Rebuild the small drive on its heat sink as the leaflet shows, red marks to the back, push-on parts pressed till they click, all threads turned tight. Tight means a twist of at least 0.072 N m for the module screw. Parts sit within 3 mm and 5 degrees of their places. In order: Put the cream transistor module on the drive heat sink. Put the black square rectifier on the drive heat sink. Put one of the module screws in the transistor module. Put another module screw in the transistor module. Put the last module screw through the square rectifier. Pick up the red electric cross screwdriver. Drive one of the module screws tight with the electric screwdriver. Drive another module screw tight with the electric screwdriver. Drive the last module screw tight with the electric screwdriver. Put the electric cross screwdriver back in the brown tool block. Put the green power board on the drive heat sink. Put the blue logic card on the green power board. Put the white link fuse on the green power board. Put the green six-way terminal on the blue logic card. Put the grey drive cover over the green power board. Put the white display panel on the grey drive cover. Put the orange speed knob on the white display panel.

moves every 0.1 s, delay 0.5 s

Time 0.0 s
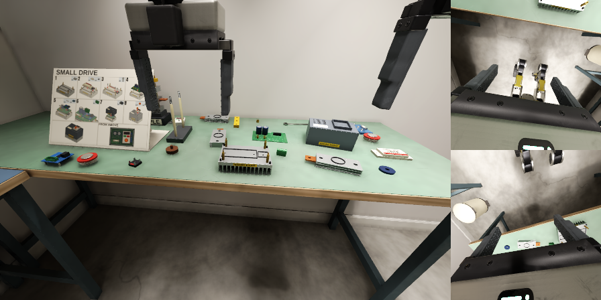C530 R559515297500600500402500519110e598480240 L485522318500600500598500481110e423481284

hold
B502500494
B509500479
B516499461
R502501501 B521499449
L502500501 B520499449
L501500500 B516500460
B509500478
B505500491
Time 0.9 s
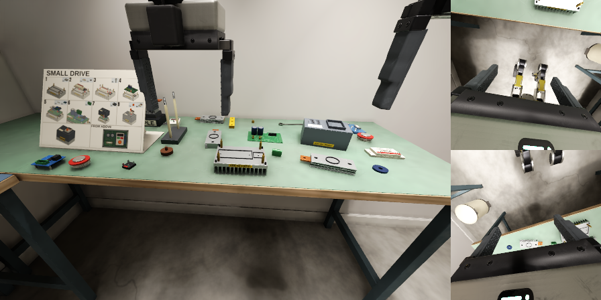C530 R559515297500600500402500519110e598480240 L485522318500600500598500481110e423481284

R498499500 L498499499 B506500490
B513500481
B521499469
R501501500 L501501501 B529499459
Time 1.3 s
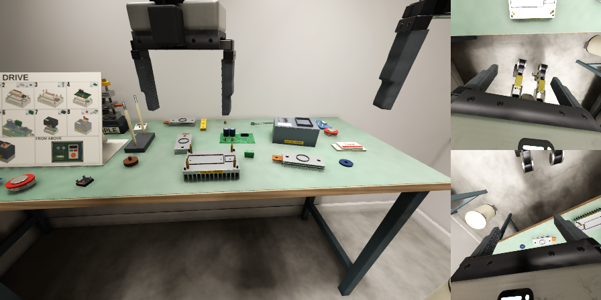C530 R560516297500600500402500519110e598481240 L485522318500600500598500481110e423481284

B535498450
R501500500 L501501501 B540498443
B545497436
L501500500 B549497430
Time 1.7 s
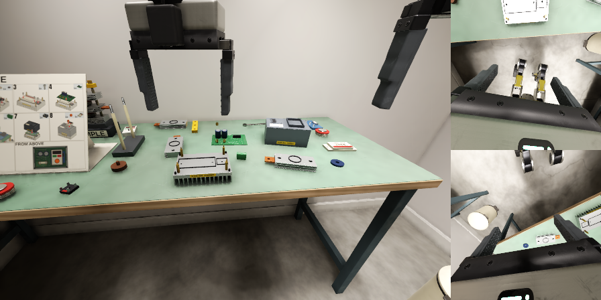C530 R559515298500600500402500519110e598480240 L485522318500600500598500481110e423481284

L501500500 B552497425
B554496422
B555496419
B556495418
